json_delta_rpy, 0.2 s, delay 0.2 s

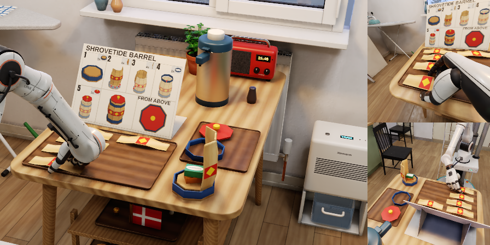R 579 27 775, 4 64 -77, 100 -2 3, 38, tips 21 26 176, 21 108 178, 9 61 105, -14 57 94, -31 56 84. Base. Camera -829 -774 1772, 85 23 -47, 28 -96 4

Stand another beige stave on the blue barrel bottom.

{"arm": {"grip": 0.13, "thumb": {"thumb_x": 0.1, "thumb_y": 2.2, "thumb_z": 0.0}, "index": {"index_x": 0.5, "index_y": -3.9, "index_z": -0.3}, "middle": {"middle_x": 0.0, "middle_y": 0.0, "middle_z": -1.6}, "ring": {"ring_x": 0.0, "ring_y": 0.5, "ring_z": -1.5}, "little": {"little_x": 0.4, "little_y": 0.0, "little_z": -1.1}}}
